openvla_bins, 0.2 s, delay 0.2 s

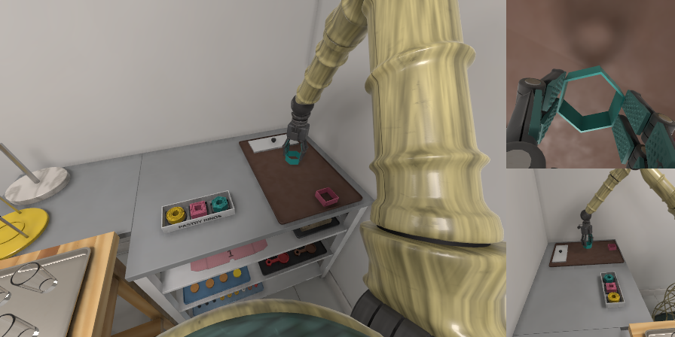R 189 -72 903, 0 76 65, 87 32 -37, 64. Base. Head -24 41. Camera 1479, 0 -75 -66

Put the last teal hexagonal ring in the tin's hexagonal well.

97 143 111 130 112 115 135 128 128 128 128 128
